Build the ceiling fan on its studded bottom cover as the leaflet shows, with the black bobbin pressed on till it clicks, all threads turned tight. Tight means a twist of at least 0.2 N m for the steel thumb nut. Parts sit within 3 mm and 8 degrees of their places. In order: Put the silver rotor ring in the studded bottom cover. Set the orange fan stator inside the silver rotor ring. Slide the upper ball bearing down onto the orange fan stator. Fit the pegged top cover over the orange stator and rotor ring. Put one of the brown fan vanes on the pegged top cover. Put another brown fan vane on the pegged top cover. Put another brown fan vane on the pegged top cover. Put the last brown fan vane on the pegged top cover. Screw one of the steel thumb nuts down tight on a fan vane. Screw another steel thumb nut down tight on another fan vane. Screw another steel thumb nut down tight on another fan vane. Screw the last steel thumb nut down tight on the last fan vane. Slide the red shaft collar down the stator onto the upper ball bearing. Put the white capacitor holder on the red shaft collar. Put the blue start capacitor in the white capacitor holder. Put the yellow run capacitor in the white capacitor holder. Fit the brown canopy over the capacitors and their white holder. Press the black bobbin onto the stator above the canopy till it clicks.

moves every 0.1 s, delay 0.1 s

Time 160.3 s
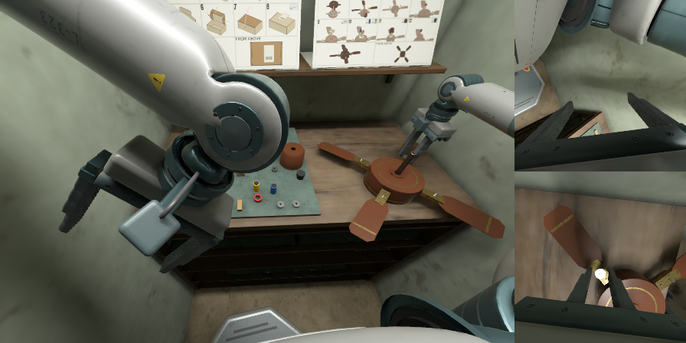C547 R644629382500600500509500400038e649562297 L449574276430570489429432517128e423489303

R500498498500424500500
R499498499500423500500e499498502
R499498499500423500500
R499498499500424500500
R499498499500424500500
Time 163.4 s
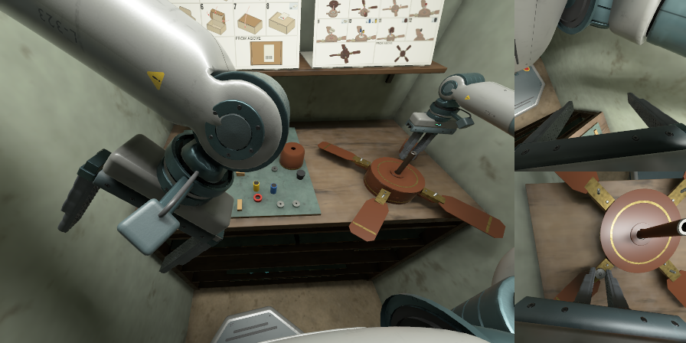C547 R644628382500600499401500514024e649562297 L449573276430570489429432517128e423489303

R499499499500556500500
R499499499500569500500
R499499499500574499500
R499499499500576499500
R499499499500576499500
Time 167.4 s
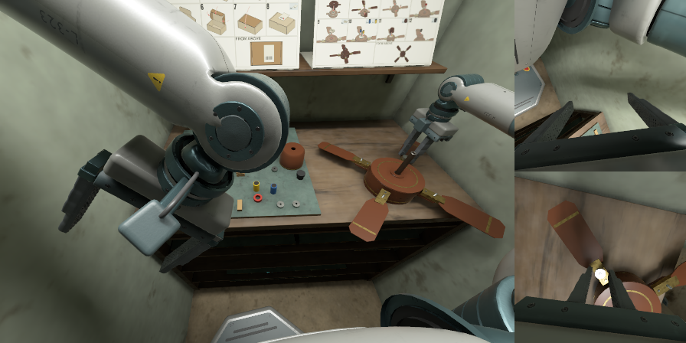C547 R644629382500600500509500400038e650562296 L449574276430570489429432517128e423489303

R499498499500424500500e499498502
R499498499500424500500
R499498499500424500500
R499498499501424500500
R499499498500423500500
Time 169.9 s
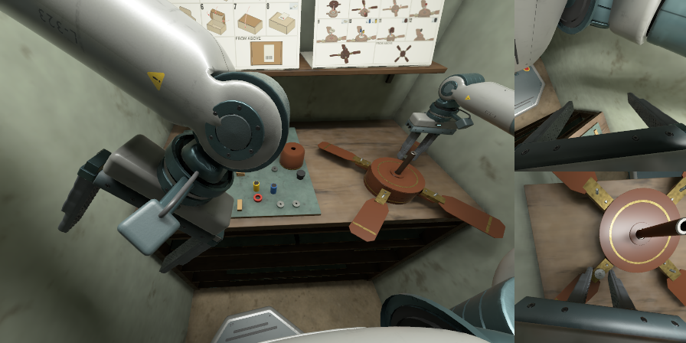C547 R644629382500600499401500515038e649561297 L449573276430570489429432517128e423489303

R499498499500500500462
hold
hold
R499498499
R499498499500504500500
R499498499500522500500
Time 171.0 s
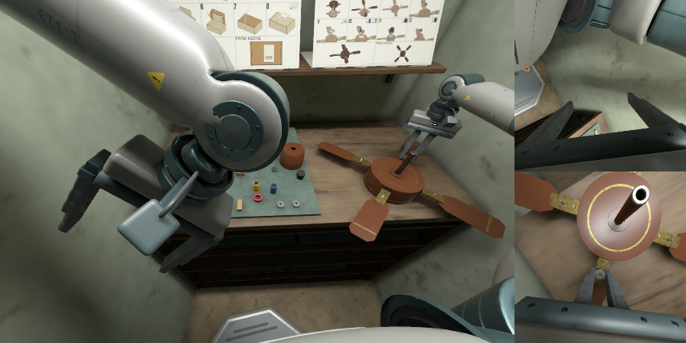C547 R644629382499600499423500564023e649561297 L449573276430570489429432517128e423489303

R499498499500573499500
R499498499500573499500e499499502
R499498499500573500500
R499498499500572500500
R499498499500572500500
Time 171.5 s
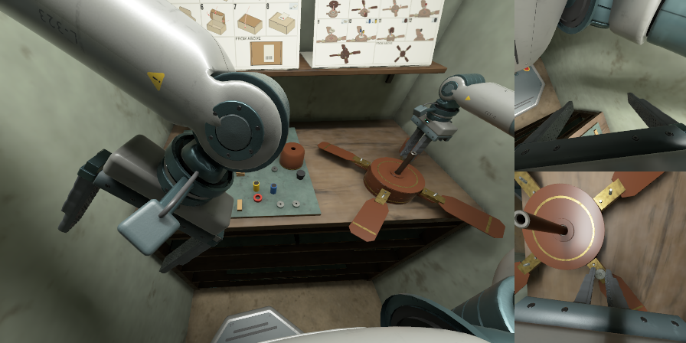C547 R644629382499600500510500599023e649561297 L449573276430570489429432517128e423489303

R499498499500572500500
R499498498500573500500
R499498498500573500500
R499498498500573500500e499499503
R499498498500571500500
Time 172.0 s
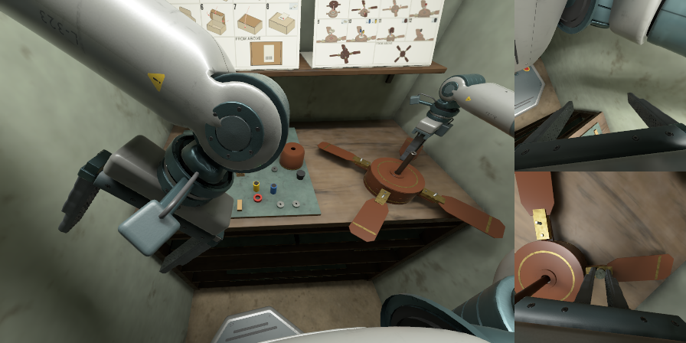C547 R644629382499600501588500547023e650562296 L449574276430570489429432517128e423489303

R499498498500565500500
R499498498500557500500
R499498498500549500500
R499498498500544500500
R499498498500541500500
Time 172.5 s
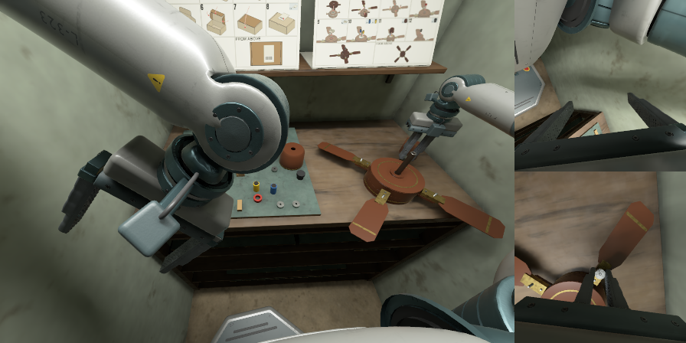C547 R644629382500600501593500464023e650562296 L449574276430570489429432517128e423489303

R499498498500539500500
R499498498500538500500
R498498498500538500500
R498498498500538500500
R498498498500539500500e498499505
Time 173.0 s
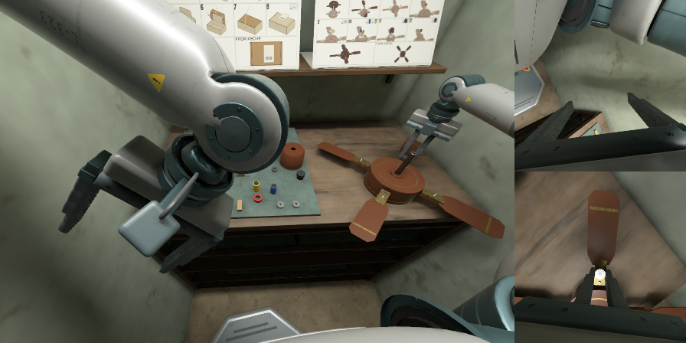C547 R644629382500600501561501421023e650562296 L449574276430570489429432517128e423489303

R498498498499539500500
R498498498499539500500
R498498498500538500500
R499498498500537500500
R499498498500531500500
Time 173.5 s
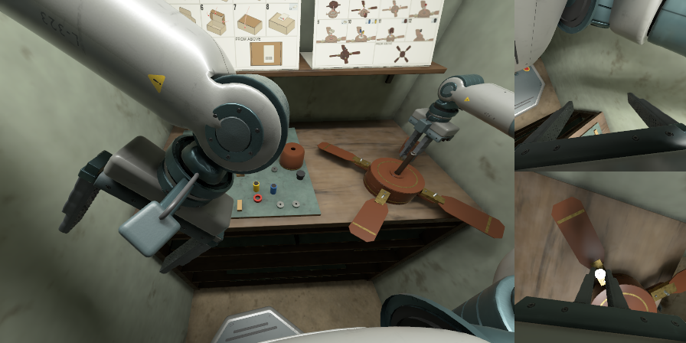C547 R644629382501600500513500401023e649562296 L449574276430570489429432517128e423489303

R499498499500496500500
hold
hold
hold
hold
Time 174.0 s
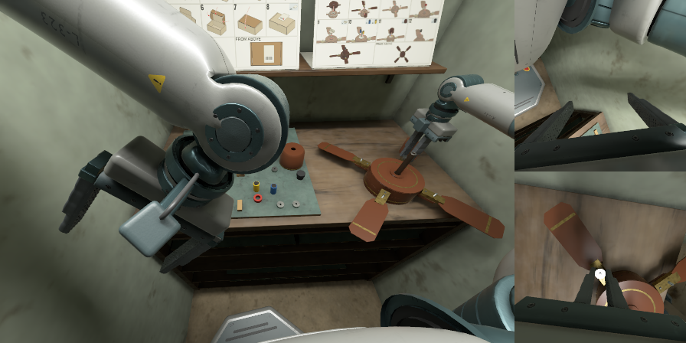C547 R644629382501600500505500400023e650562296 L449574276430570489429432517128e423489303

R499498498500510500500
R499498498500521500500
R499498498500529500500
R499498498500529500500
R499498498500521500500
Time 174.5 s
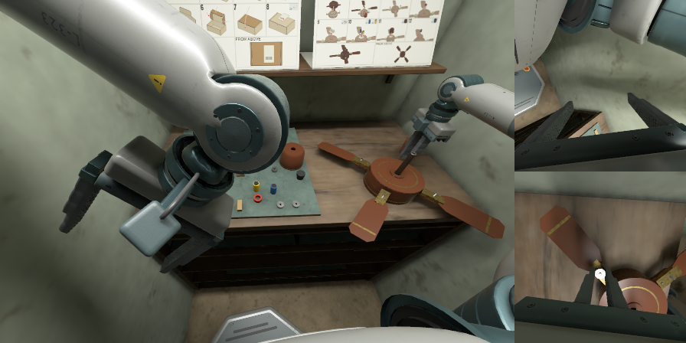C547 R644629382501600500491500400023e649562296 L449574276430570489429432517128e423489303

hold
hold
hold
hold
R500498498500501500515
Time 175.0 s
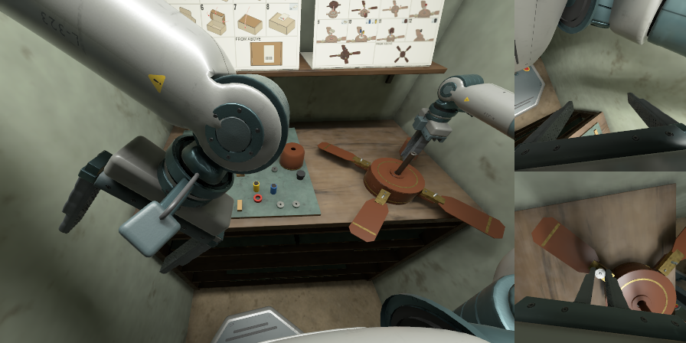C547 R644629382501600500474500403023e649563296 L449574276430570489429432517128e423489303

hold
hold
hold
R499497500
R498489500
R495478499
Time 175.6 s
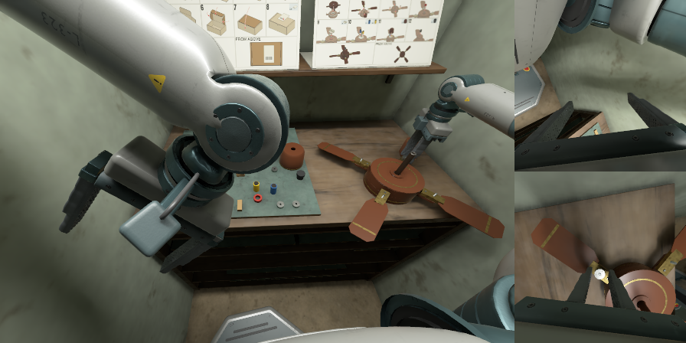C547 R644629382501600500473500404038e650563296 L449574276430570489429432517128e423489303

R481466497
R463460496
R443462492500497499500
R430469488500493500500
R428478484500480500500e495494510
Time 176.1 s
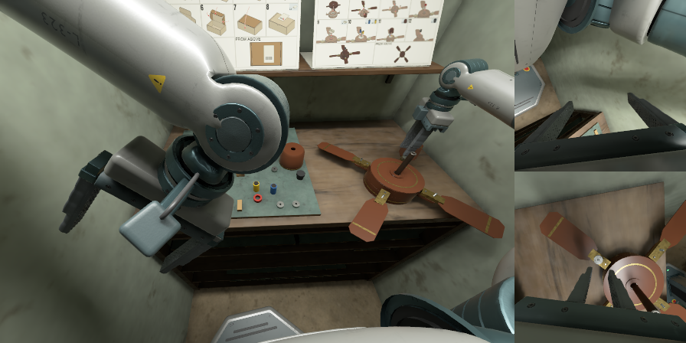C547 R635618381501600500474501404038e649560297 L449574276430570489429432517128e423489303

R432484482500467500500
R437489481499457500500
R440492481499452501500
R442494480499450501500
R443495479499450501500
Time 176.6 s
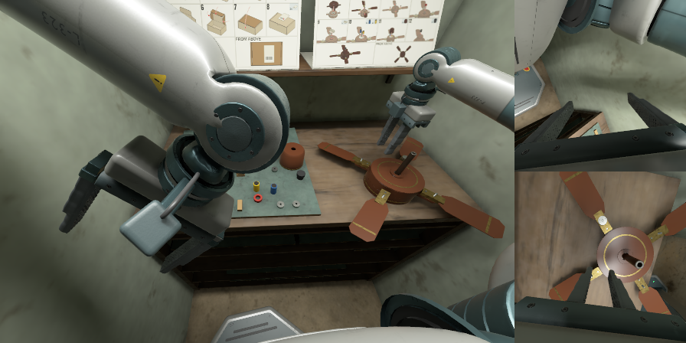C547 R609612375502600501515501401038e647559301 L450574276430570489429432517128e423489303

R444496478499450500500
R444497477499450501500
R444498477499450501500
R445499476500450501500e487499518
R445500475500450501500
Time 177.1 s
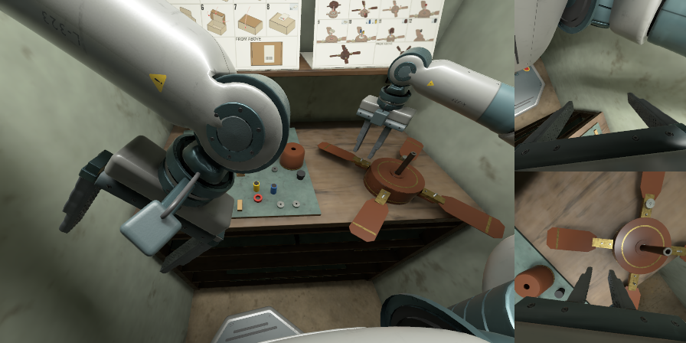C547 R587611368501600500574500433038e644559306 L450574276430570489429432517128e423489303

R446501474500450500500
R446502473499450500500
R447503473499451500500
R448505472499451501500
R448507471500451501500
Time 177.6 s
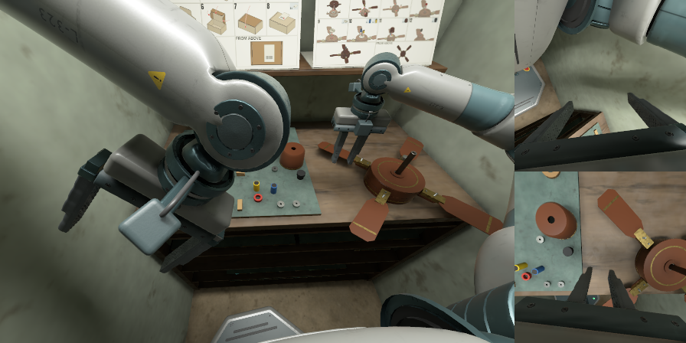C547 R568611359501600501599499488038e637559315 L450573276430570489429432517128e423489303

R449510469500450501500
R450512469500450500500
R452516468499450500500e470508526
R453519469499452500500e467511526
R457527469499460500500e468516523
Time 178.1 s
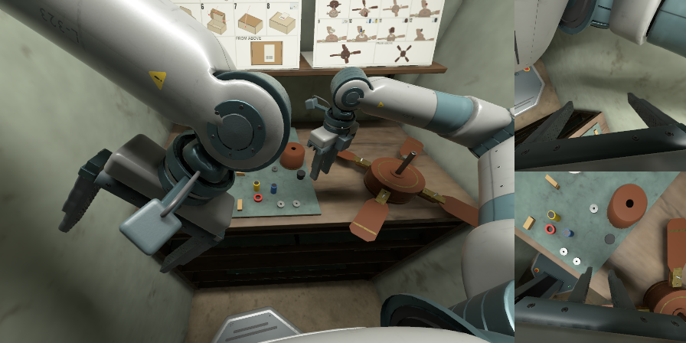C547 R546615347500600501581500559038e627563325 L450573276430570489429432517128e423489303

R461534470500471501500e472522518
R472536476500483501500
R483531484
R492520491
R497510496500499500500
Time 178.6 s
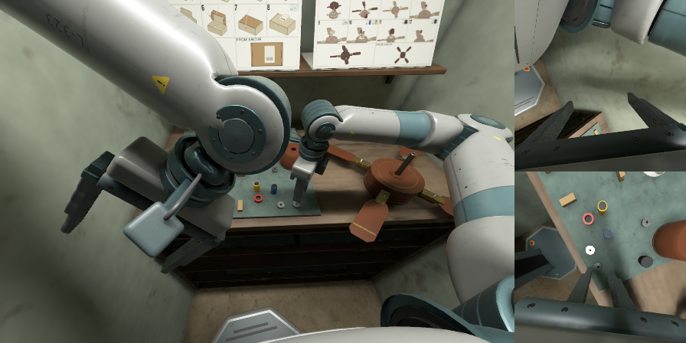C547 R533629337500600500552500586038e617570332 L450574276430570489429432517128e424489304

hold
hold
hold
R499508499
R499518499
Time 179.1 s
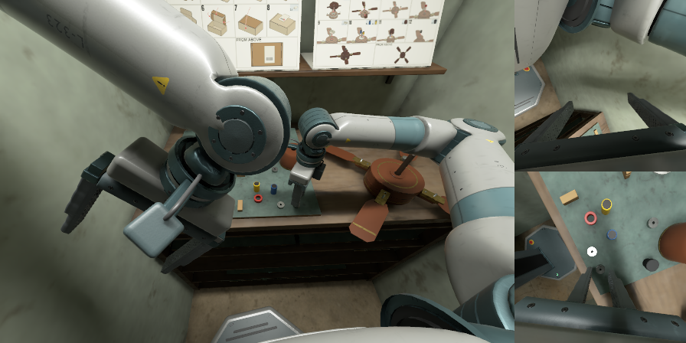C547 R532631337500600500551500586038e616572332 L450574276430570489429432517128e424489304

R499525499
R499525499
R499517499
hold
hold
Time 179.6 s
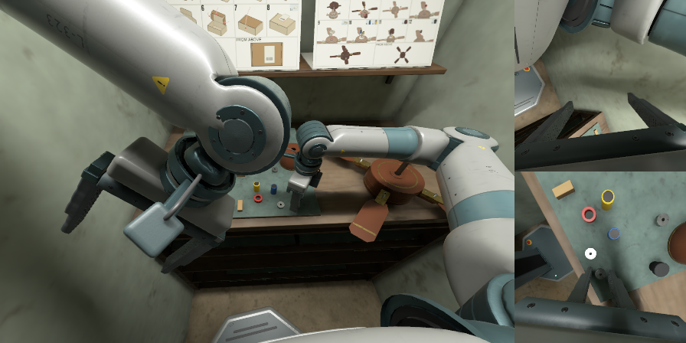C547 R532640337500600500551500586038e616577331 L450574276430570489429432517128e424489304

hold
hold
R500499499500500500462
hold
hold
hold
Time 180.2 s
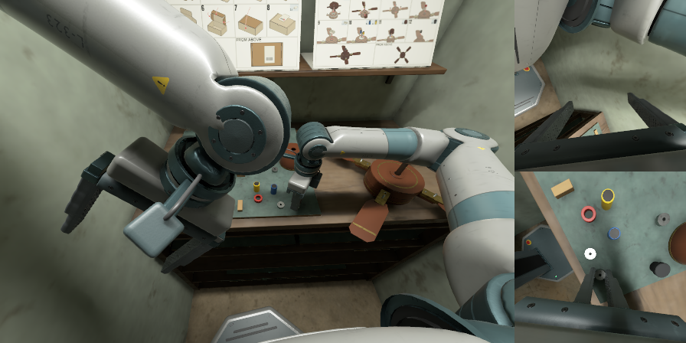C547 R532640337500600500551500586024e616577331 L450574276430570489429432517128e424489304

R499497498
R499493498
R499489499
R499488499
R499490499
R499493499
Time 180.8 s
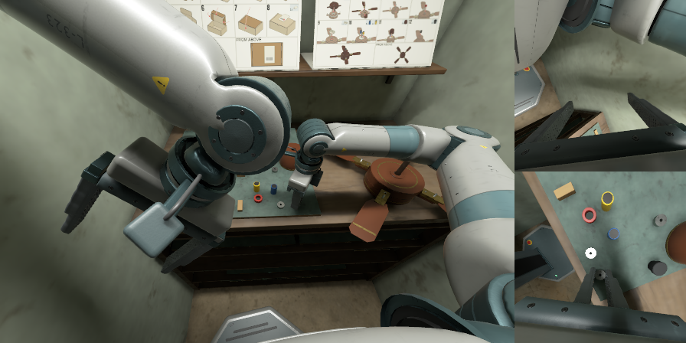C547 R532638337500600500551500586024e616576331 L450574276430570489429432517128e424489304

hold
hold
hold
R501488499
R505477499500499500500
R518462500500494500500
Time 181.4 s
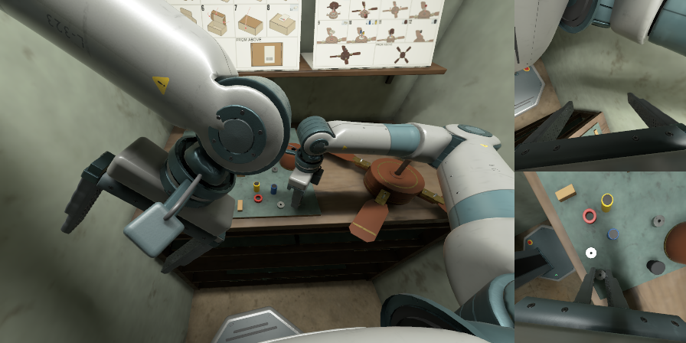C547 R532636337500600500551500586024e616575331 L450574276430570489429432517128e424489304

R534455499500488500500
R553454501500484500500
R568460501500481500500
R578468501500480499500e561477442
R583475502500479499500e562480433
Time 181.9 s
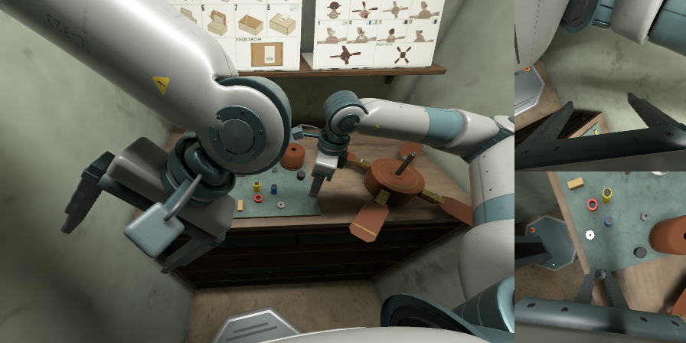C547 R546621337499600500538500593024e629566322 L450574276430570489429432517128e424489304

R585481501500479499500
R585485502500478499500
R586489502500478499500
R587492502500478499500
R588495502500479499500
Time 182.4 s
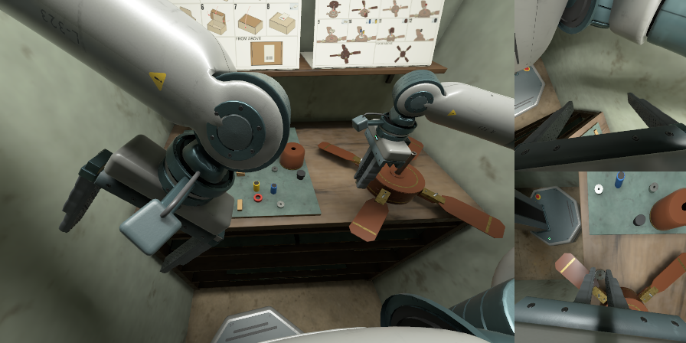C547 R579613338499600500510500600024e651559294 L450573276430570489429432517128e423489303

R588496502500479499500
R588498502501479499500
R587500502501478499500
R587504502501478499500
R586508502500478499500
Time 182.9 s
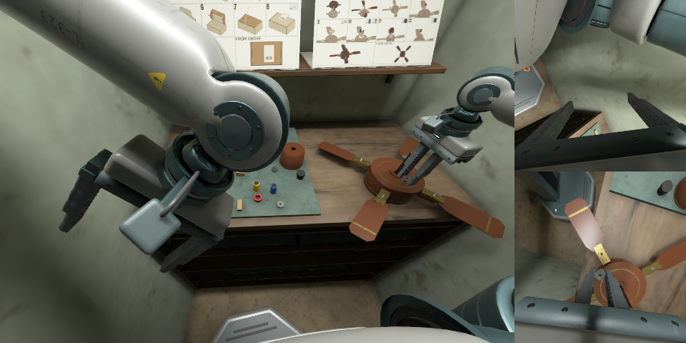C547 R610612339499600500484500599024e660555269 L449573276430570489429432517128e423489304

R580515502500480499500
R570521501501482499500
R550525500501487499500
R531524500501492499500
R514517500e501503499
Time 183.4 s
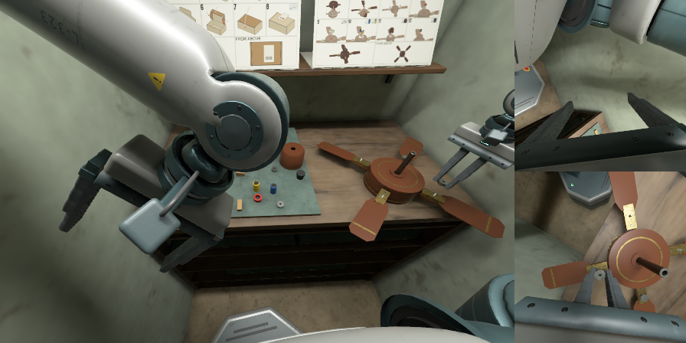C547 R644618340499600500457500590024e662553257 L449573277430570489429432517128e423489304

Re500505502
hold
R499500499
hold
hold
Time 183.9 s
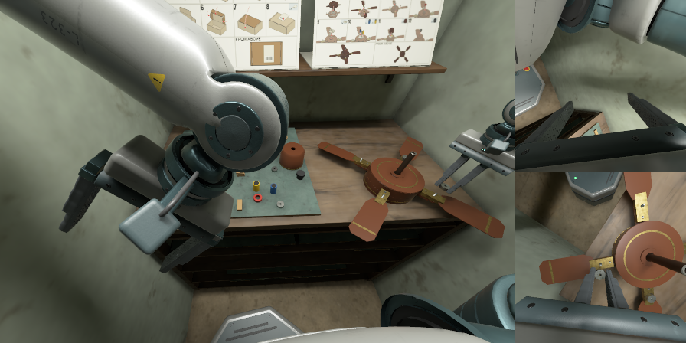C547 R648623341499600500454500589024e663554256 L449574277430570489429432517128e423489304

R498499498
R496500498
R494501497
R493502496
R493502496
R493502495
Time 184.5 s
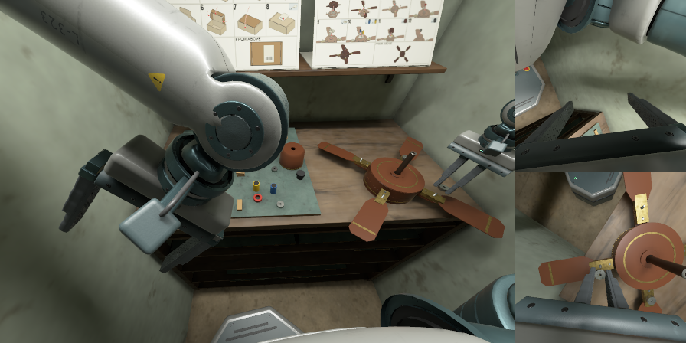C547 R647623340499600500454500589024e663554256 L449574277430570489429432517128e423489304

R494502496
R495503496
R496504497
R498505498
R498505499
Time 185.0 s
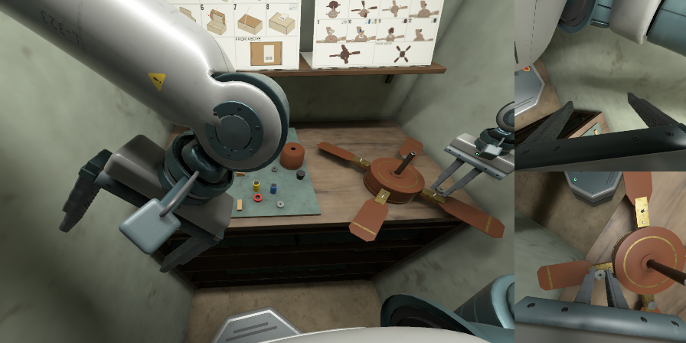C547 R645625339499600500454500589024e663554256 L449574277430570489429432517128e423489304

R499506499
R499506499
R499506498
R499506498
R499506499
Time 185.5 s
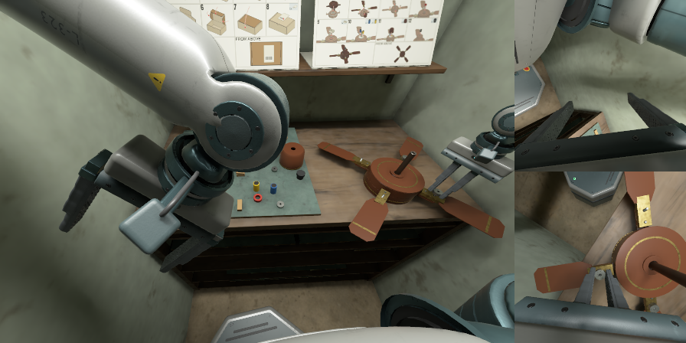C547 R644628339499600500454500589024e663554256 L449574277430570489429432517128e423489304

R499504499
R499498499
hold
hold
hold
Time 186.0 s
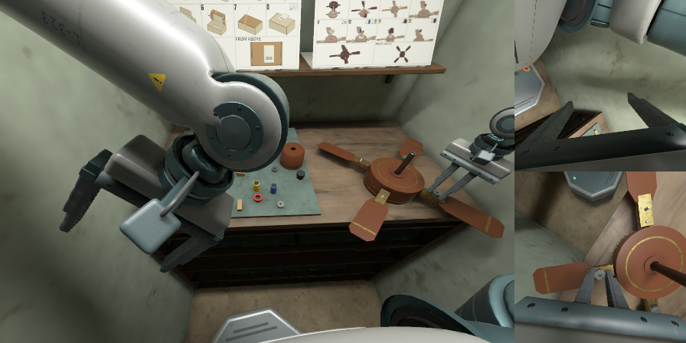C547 R645629339499600500454500589024e663554256 L449574277430570489429432517128e423489304

hold
hold
R499499499500521500500
R499499499500543500500
R499499499500562500500
R499499499500569500500
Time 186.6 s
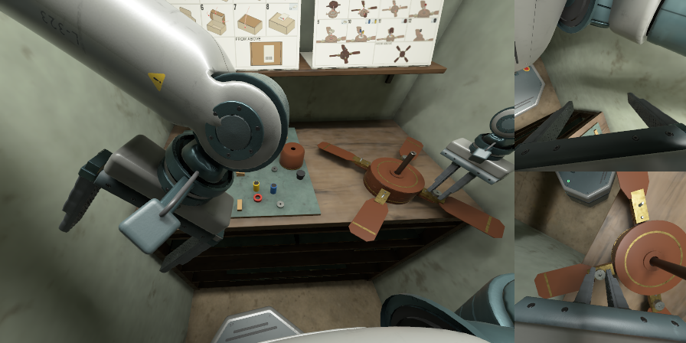C547 R644629339499600500469500595024e663553256 L449574277430570489429432517128e423489304

R499499498500571500500
R499499498500571500500
R499499498500572500500e500502503
R499499498500572500500
R499499497500572500500
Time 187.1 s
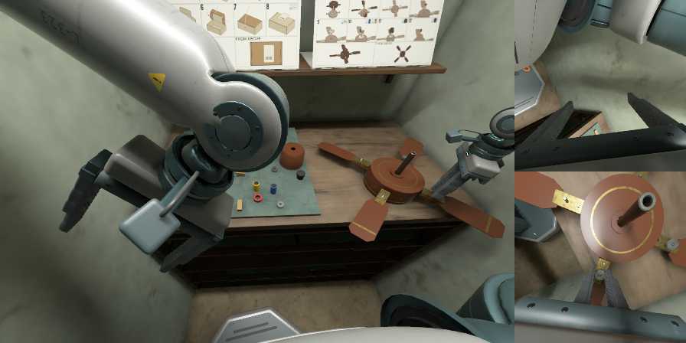C547 R644629339500600501551500586024e663553255 L449574277430570489429432517128e423489303

R499499497500572500500
R499499497499572500500
R498499497499572500500e500502503
R498499497499572500500
R498499497500572500500
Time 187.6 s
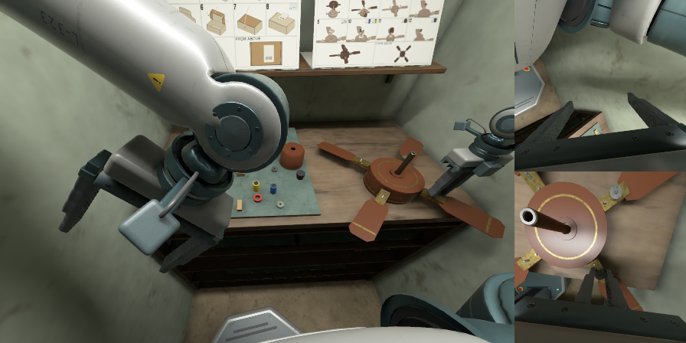C547 R645629339500600501600500496024e662553256 L449574276430570489429432517128e423489303

R498499497500572501500
R497499497500572501500
R497499497500572501500e500502503
R497499497500572501500
R497499497500572501500
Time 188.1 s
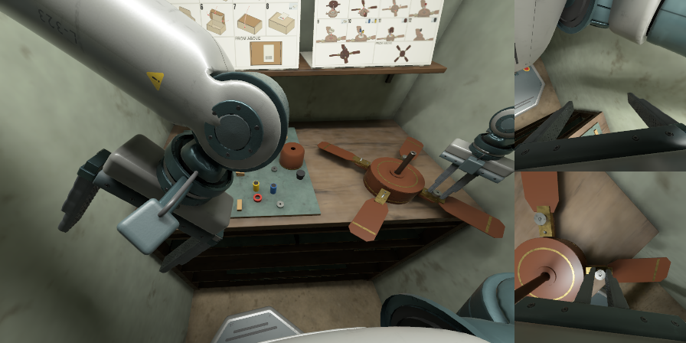C547 R645629339501600500552500415024e662552256 L449573276430570489429432517128e422489303

R496499497500572501500
R496499498500572501500
R496499498500571501500e500502503
R496499498500565501500e500504503
R496499499500555501514
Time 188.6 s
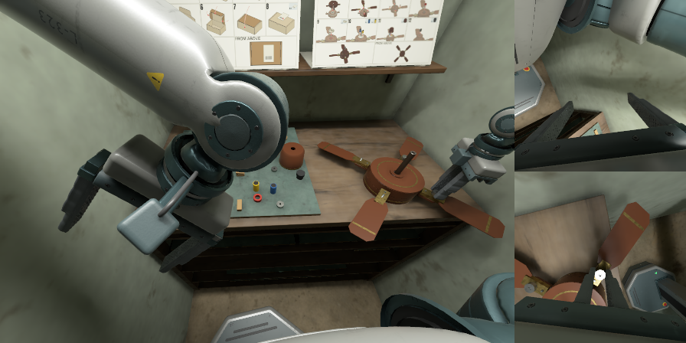C547 R645629339501600500459500409024e662553256 L449573276430570489429432517128e422489303

R497499499500537501500
R497499499
R499499499500508500500
R500499499500499500500
R500499499500478500500
